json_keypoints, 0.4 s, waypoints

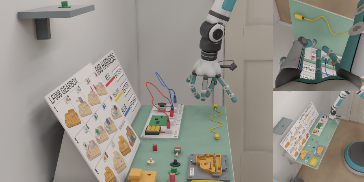R 548 -156 78, 7 -19 -98, 84 55 -5, 24, tips 0 -20 147, 113 -37 129, 12 16 147, -12 17 147, -112 -36 129. Camera 1033 1455 521, -14 -96 -24, -99 15 -4
{"arm": {"points": [540.1, -133.6, 196.1, 529.7, -168.0, 79.5, 566.6, -143.9, 77.4], "thumb": [0.0, -20.0, 146.8], "index": [112.8, -36.5, 129.0], "middle": [11.8, 16.0, 146.7], "ring": [-11.5, 16.6, 147.0], "little": [-112.5, -36.2, 129.4]}}

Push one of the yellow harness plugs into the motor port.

{"arm": {"points": [527.2, -134.8, 182.2, 500.6, -201.0, 83.2, 524.3, -168.4, 64.9], "thumb": [0.0, -19.4, 146.8], "index": [113.2, -37.1, 129.4], "middle": [11.7, 16.1, 146.9], "ring": [-11.8, 16.6, 147.1], "little": [-112.7, -36.2, 129.2]}}
